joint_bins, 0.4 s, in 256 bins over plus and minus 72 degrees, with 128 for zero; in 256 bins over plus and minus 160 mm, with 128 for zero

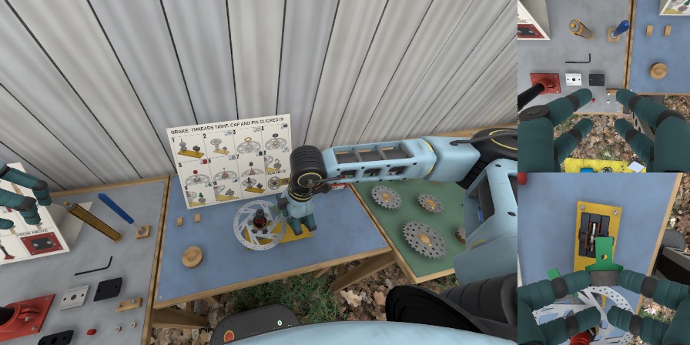R joints 90 56 -102 131 -99 81 67, 351 -164 892, 0 -1 -100, -99 -15 0, 22, tips 19 -18 110, 19 20 110, -19 11 106, -19 -11 105. L joints 148 80 -124 117 -71 107 -53, 369 352 1098, 0 0 -100, 0 -100 0, 24, tips 19 20 131, 19 -20 131, -19 -20 131, -19 20 131. Torso joints 686. Base. Camera 129 -16 1383, 64 -14 -76, -21 -98 0

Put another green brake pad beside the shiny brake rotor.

122 116 125 121 121 124 166 16 128 128 128 128 128 128 128 128 128 128 128 128 128 128 128 128 128 128 128 54 128 128 128 128 128 128 128 128 128 128 128 128 128 128 128 128
